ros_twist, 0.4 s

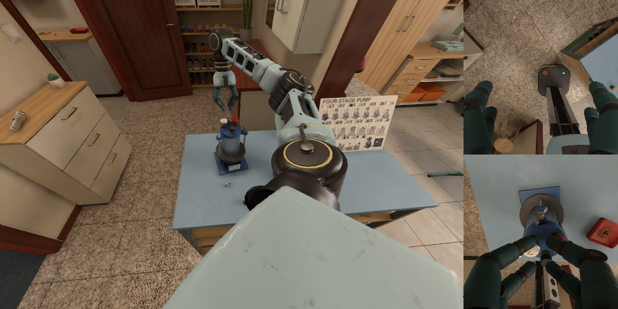R 433 -537 322, -17 15 -98, -73 -68 2, 10, tips 19 -13 131, 19 14 131, -19 14 131, -19 -14 131. L 441 182 560, 0 0 -100, 0 -100 0, 112, tips 19 66 131, 19 -66 131, -19 -66 131, -19 66 131. Base. Head -57 50. Camera 96 -66 696, 35 -54 -77, -83 -55 0

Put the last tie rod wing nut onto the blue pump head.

right_twist: {linear: {x: -0.082, y: 0.119, z: 0.009}, angular: {x: 0.24, y: -0.35, z: 2.01}}
right_gripper: {position: 0.011}
right_thumb: {thumb_x: 0.000, thumb_y: 0.000, thumb_z: 0.000}
right_index: {index_x: 0.000, index_y: 0.000, index_z: 0.000}
right_middle: {middle_x: 0.000, middle_y: 0.000, middle_z: 0.000}
right_ring: {ring_x: 0.000, ring_y: 0.000, ring_z: 0.000}
left_twist: {linear: {x: 0.000, y: 0.000, z: 0.000}, angular: {x: 0.00, y: 0.00, z: 0.00}}
left_gripper: {position: 0.112}
left_thumb: {thumb_x: 0.000, thumb_y: 0.000, thumb_z: 0.000}
left_index: {index_x: 0.000, index_y: 0.000, index_z: 0.000}
left_middle: {middle_x: 0.000, middle_y: 0.000, middle_z: 0.000}
left_ring: {ring_x: 0.000, ring_y: 0.000, ring_z: 0.000}
cmd_vel: {linear: {x: 0.000, y: 0.000}, angular: {z: 0.000}}
head: {pan: 0.00, tilt: 0.00}
